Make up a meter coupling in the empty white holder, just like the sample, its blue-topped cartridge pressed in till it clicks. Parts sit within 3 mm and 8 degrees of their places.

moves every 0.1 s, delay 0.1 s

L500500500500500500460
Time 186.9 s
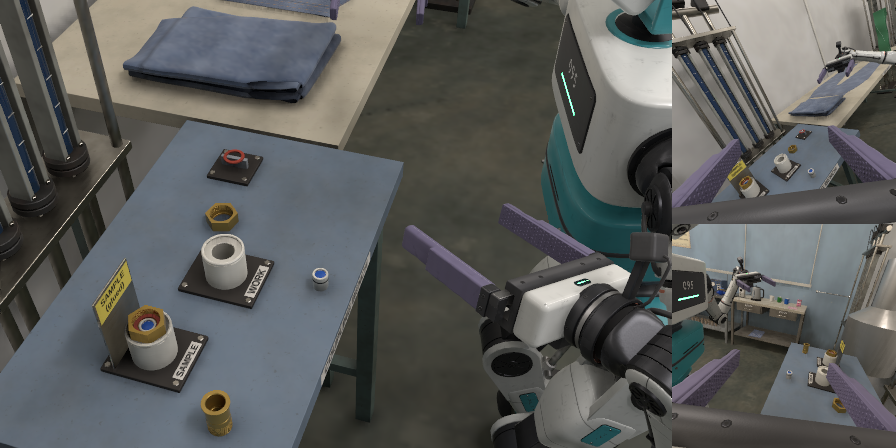C544 R517662536488520403401500513128e593680602 L531645400445516582582527550128e598703354

L496504505500500499460
L489510512499500499460
L482517520498500498500
L475522527497499496460
L471526531497499495469
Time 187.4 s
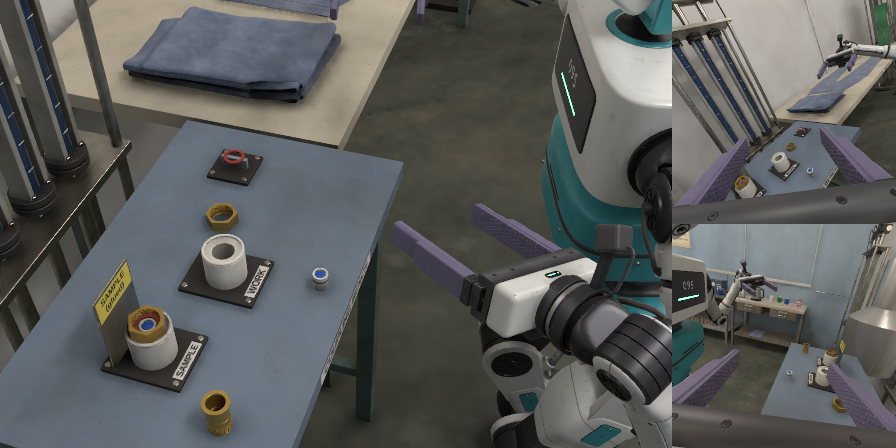C544 R517662536488520403401500513128e593680602 L525651407445519582583525550094e598704354

L470528533497499495500
L470528534496499495500
L470527534496499494500
L469527534496499494500
L469528533495499494500
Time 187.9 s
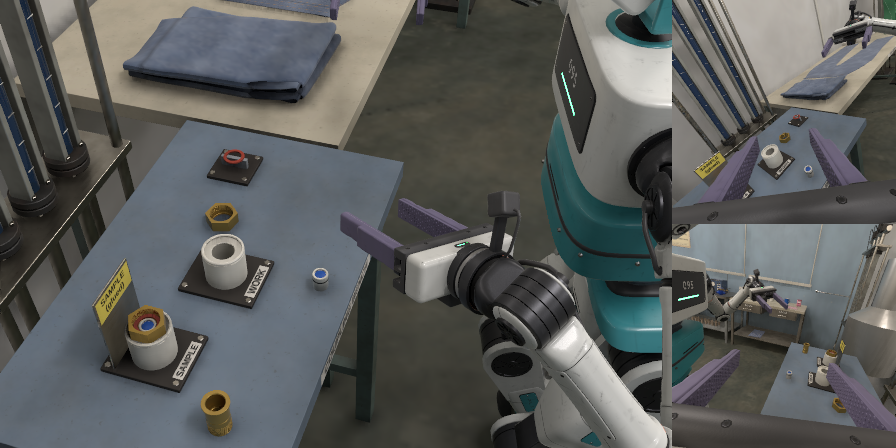C544 R517662536488520403401500513128e593680602 L509666427448531580585520548074e594699350

L469528533495499494500
L469528533496499494500e459493507
L468528533496499493500e456505518
L468528534496498493500e456508526
L469528534495498494500e458509531
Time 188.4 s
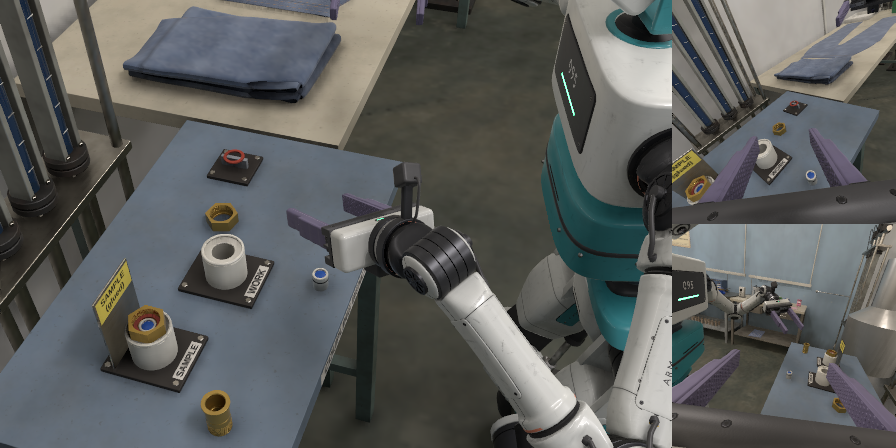C544 R517662536488520403401500513128e593680602 L491682446452544576587513548074e574693351

L469528534495499494500
L469528534495499494500
L469528533495499494500
L469527533496499494500
L469528534496499494500
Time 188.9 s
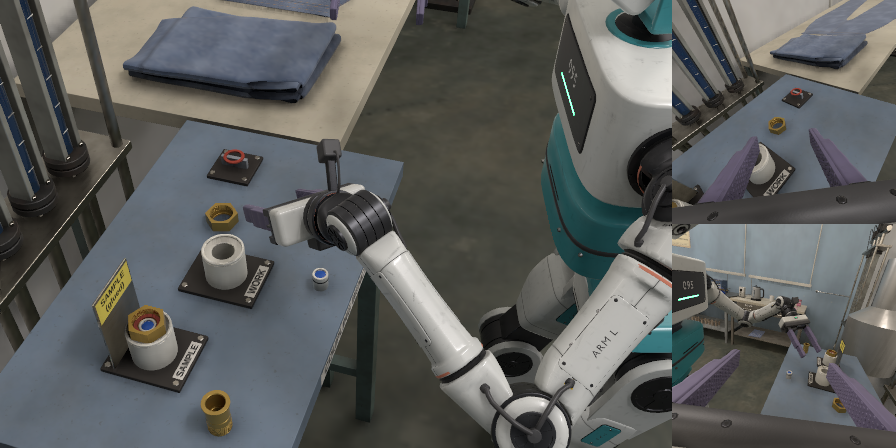C544 R517662536488520403401500513128e593680602 L475698465457556571588507548074e553697370

L469528534496499494500
L468528534496499495500
L470526532496499496500
L473524529497499496500
L479519523498499497500
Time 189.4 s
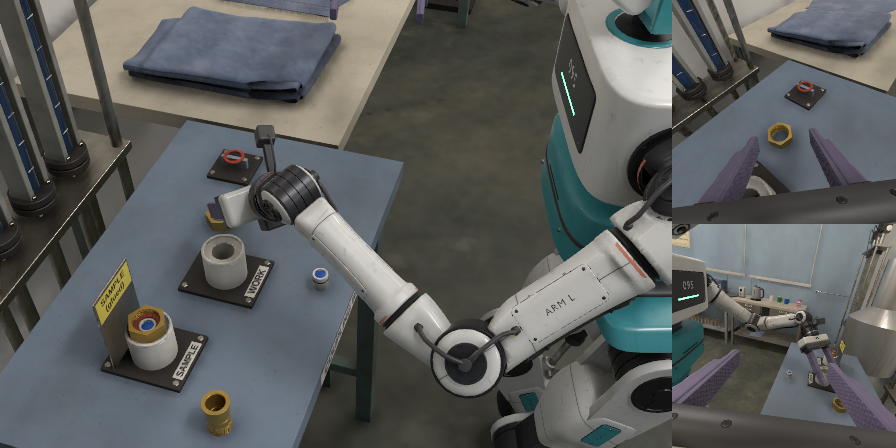C544 R516662536488520403401500513128e593680602 L458713484463566566588501548074e539694392

L484513516498499498500
L490507509
L496503504500499500500
hold
hold
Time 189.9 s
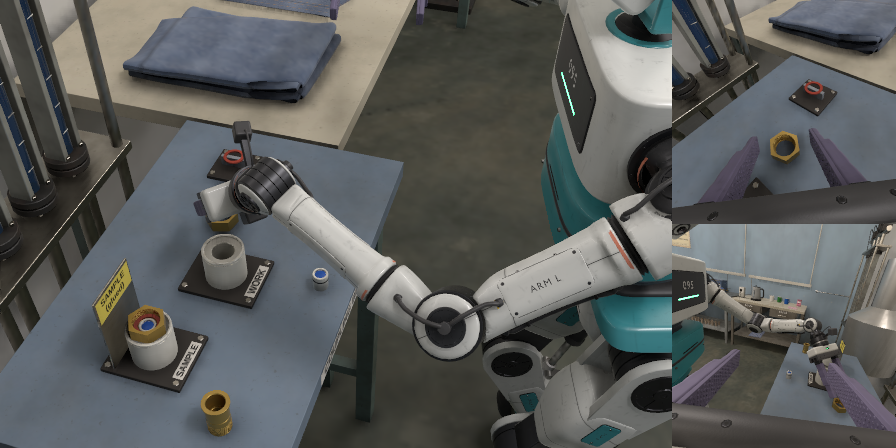C544 R517662536488520403401500513128e593680602 L452718490465568564588500548074e534691403

L499501501
L496509505
L492517509
L493521508500499500500
L497520505
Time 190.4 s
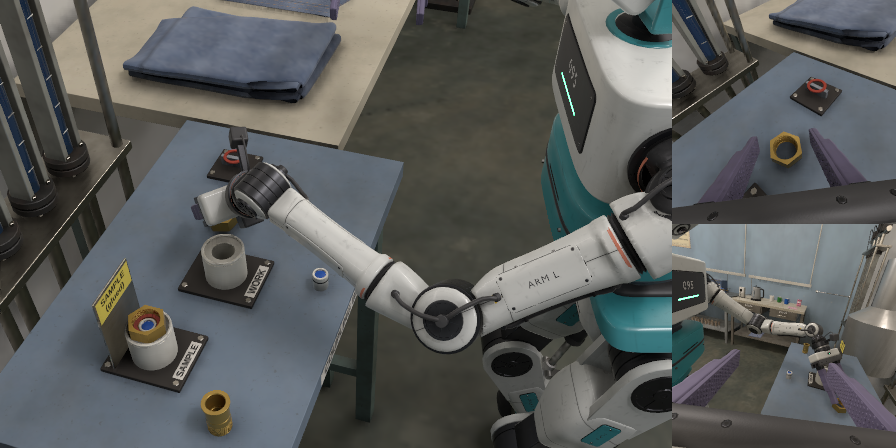C544 R517662536488520403401500513128e593680602 L450724493465568564587500549074e534691406

L499514501
L499506500
hold
hold
L500500500500500500464
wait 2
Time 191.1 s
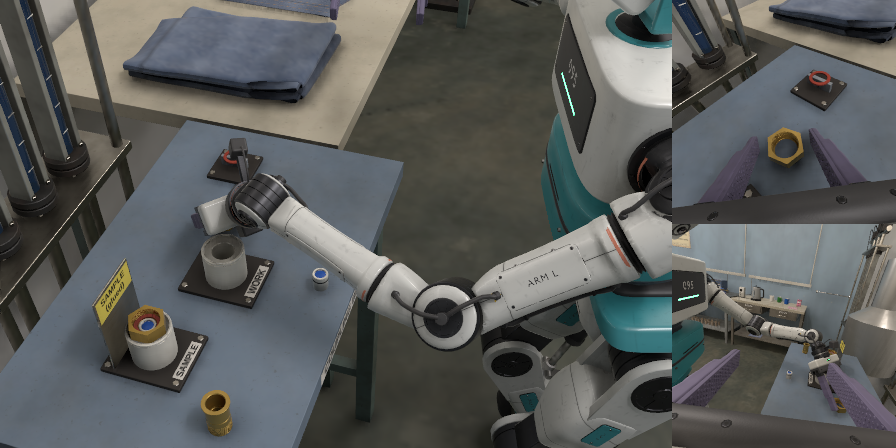C544 R517662536488520403401500513128e593680602 L450729494464568564587500549074e535692408

hold
hold
hold
L501498500
L501491499500498500500
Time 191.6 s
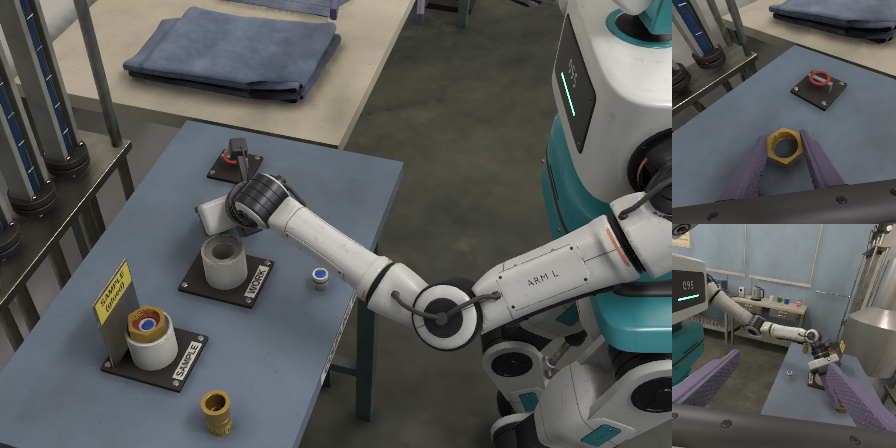C544 R517662536488520403401500513128e593680602 L450729494464568564587500549047e535692408

L502482498500495500500
L506476492500490500500e505506489
L511476486500486500500
L514480483500484500500
L515484481500483500500
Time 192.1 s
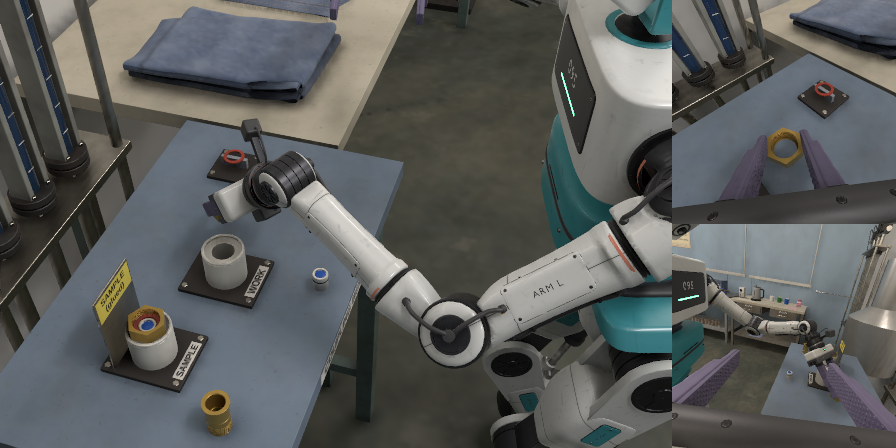C544 R517662536488520403401500513128e593680602 L453718489453568556577500564047e537694403

L515488481500484500500
L516490481500484500500
L516491480500484500500
L516491480500484500500
L517491479500484499500
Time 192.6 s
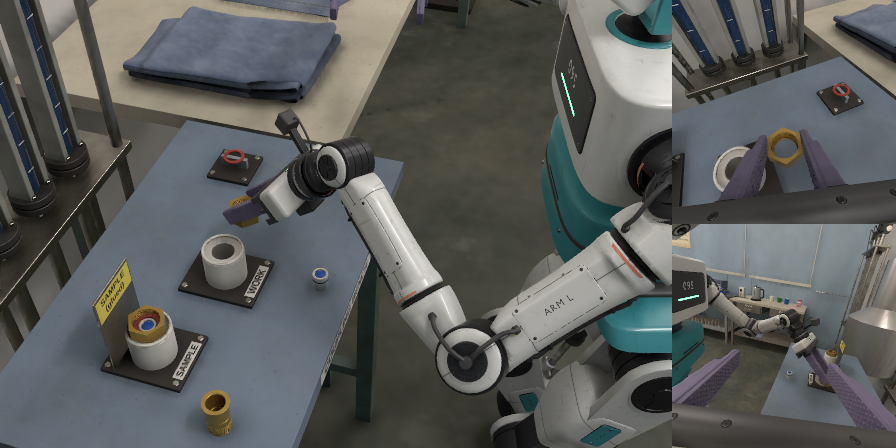C544 R517662536488520403401500513128e593680602 L462712478437568539553500585047e542700397

L518491478500485499500e501497491
L515494482500488500500e496490485
L510496487499492500500e495489487
L505498493499496499500e497493494
Le499497498
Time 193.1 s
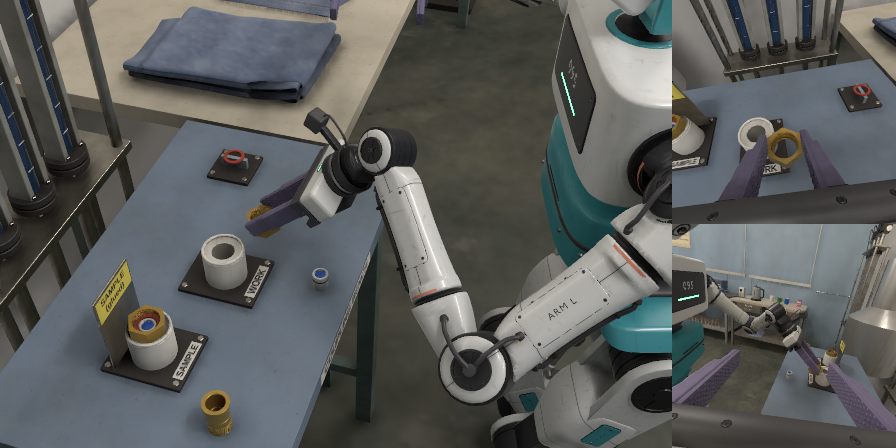C544 R516661536488520403401500513128e593680602 L469708469430568524533500594047e542698391

L500500500500500500500
hold
L499499499
L490500495
L479501490
L473501486
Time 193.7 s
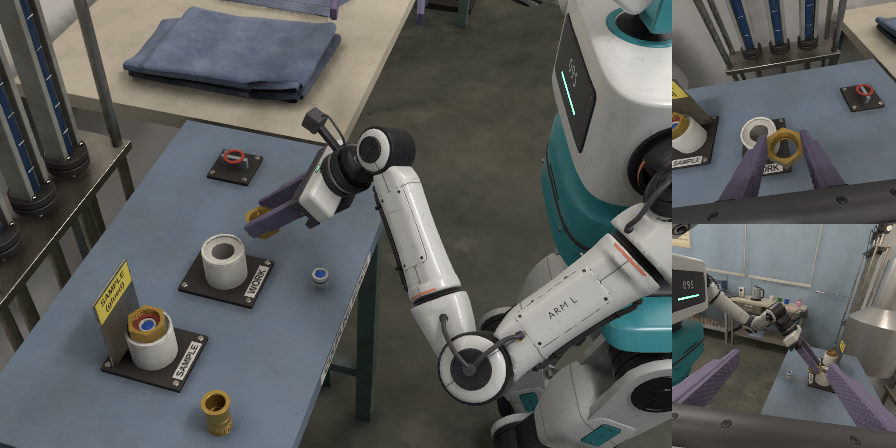C544 R517662536488520403401500513128e593680602 L468708467431568524532500595047e542697391

L471501485
L476503487
L483506491
L492507496
L498507499
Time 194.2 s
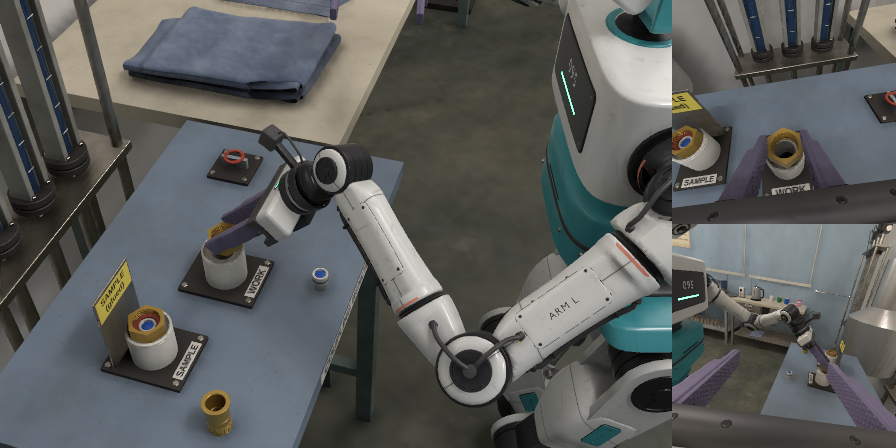C544 R516662536488520403401500513128e593680602 L454710461431568524533500594047e540694388

L500506500
L500505500
hold
hold
hold
